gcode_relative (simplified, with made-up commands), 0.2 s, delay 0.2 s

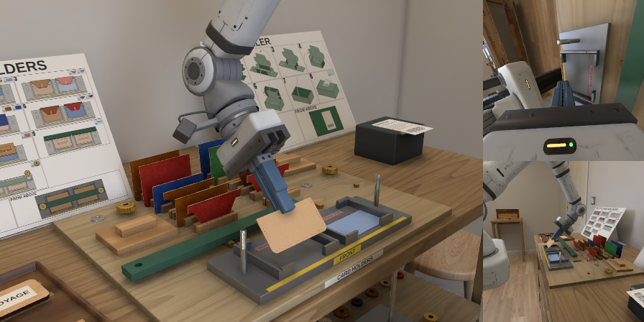R 433 137 916, -66 14 -74, 72 -16 -67, 0. Base. Camera 101 644 1191, 59 -74 -33, -79 -62 -2

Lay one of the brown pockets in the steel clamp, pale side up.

G91 G1 X-2.1 Y0.1 Z-5.8 A0.0 B0.0 C0.0 S0.4
